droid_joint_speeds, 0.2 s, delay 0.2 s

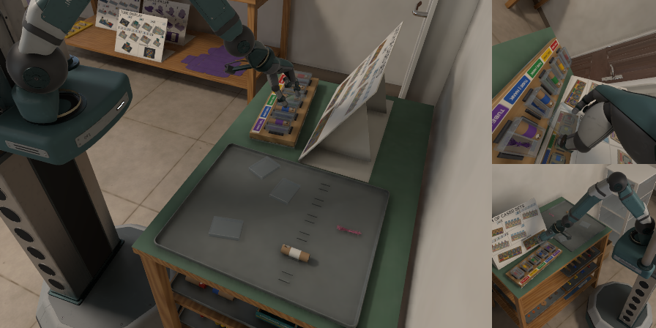R joints -38 33 113 -13 -43, 538 356 116, 48 -14 -87, 33 94 3, 31, tips 15 15 124, 15 78 125, 6 45 63. Torso joints 627. Base. Camera 712 -540 694, -24 69 -68, 95 33 0

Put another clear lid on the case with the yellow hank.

[-0.35, 0.34, -0.49, 0.07, -0.28, 0.83, 0.000, 0.000, 0.000, 0.000, 0.000, 0.000, 0.000, 0.000, 0.000, 0.000, 0.000, 0.000, 0.00]
